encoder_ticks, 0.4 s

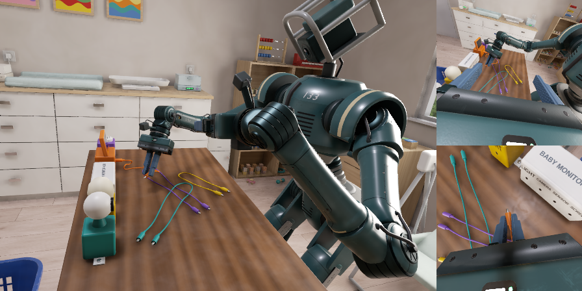R joints 44 37 -40 96 -115 78 -18, 542 -157 69, 30 44 -85, 82 -57 0, 11. L joints 39 45 -9 110 -59 81 -41, 413 157 315, 2 -96 -27, -100 -1 -1, 110. Torso joints 355. Base. Camera 641 738 476, -33 -89 -32, -94 32 9
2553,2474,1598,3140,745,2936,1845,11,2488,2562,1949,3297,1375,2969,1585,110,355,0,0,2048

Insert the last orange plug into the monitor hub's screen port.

2527,2497,1613,3179,637,2921,2052,0,2488,2562,1949,3297,1375,2969,1585,110,355,0,0,2048
